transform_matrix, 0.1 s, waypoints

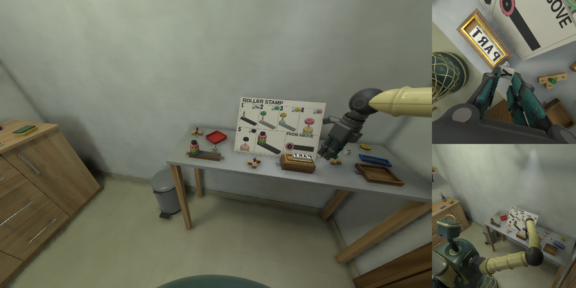R 654 -447 922, 7 6 -100, 44 -90 -2, 24. Camera 138 5 1316, 81 5 -58, 6 -100 0
matrix: 0.897 0.436 0.072 0.654 0.432 -0.900 0.061 -0.447 0.091 -0.024 -0.996 0.922; gripper: 0.024

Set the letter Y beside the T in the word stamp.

matrix: 0.999 -0.008 0.052 0.661 -0.009 -1.000 0.018 -0.413 0.052 -0.019 -0.998 0.925; gripper: 0.016
